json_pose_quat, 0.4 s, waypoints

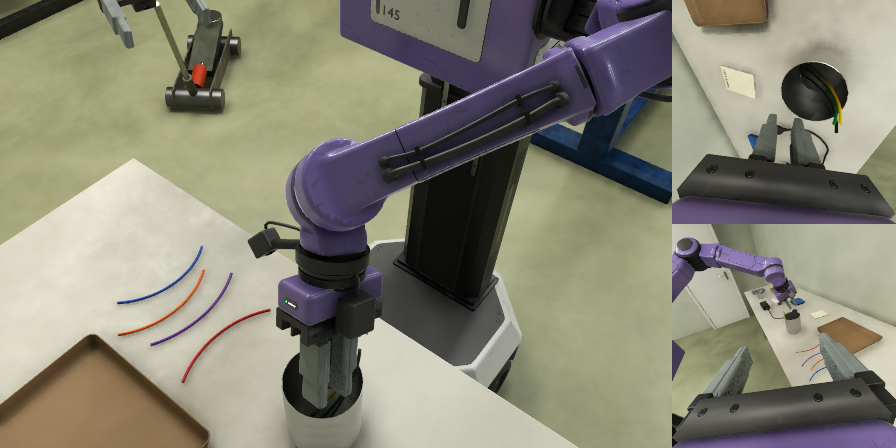R 439 -204 299, 34 91 -26, 94 -35 0, 94. L 646 237 149, 38 25 -89, -92 22 -33, 22. Camera 892 449 742, -53 -43 -74, -63 78 0
{"right": {"position": [0.439, -0.204, 0.299], "rotation": [0.349, -0.651, -0.451, -0.500], "gripper": 0.094}, "left": {"position": [0.646, 0.237, 0.149], "rotation": [0.231, -0.624, 0.746, -0.024], "gripper": 0.022}}

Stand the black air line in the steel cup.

{"left": {"position": [0.632, 0.239, 0.179], "rotation": [0.230, -0.624, 0.746, -0.026], "gripper": 0.030}}
